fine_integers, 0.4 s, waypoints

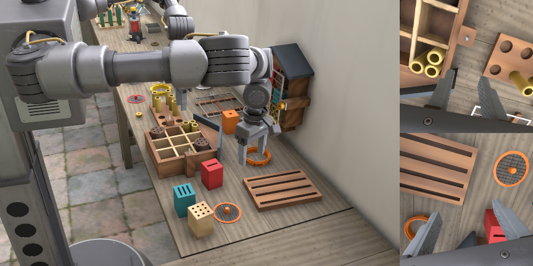R 581 -198 947, 0 0 -100, -87 -49 0, 74. L 442 180 937, 1 0 -100, -19 98 0, 35. Base. Camera 231 -1013 1585, 19 82 -54, 97 -23 0
58090,-19797,94736,-27133,15829,-1,7425,44230,17990,93667,-3013,31198,-52,3539,0,0,0

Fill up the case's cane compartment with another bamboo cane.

58110,-19745,94744,-27141,15832,-6,7425,43588,28087,93572,-5173,30988,46,4333,-4,0,4
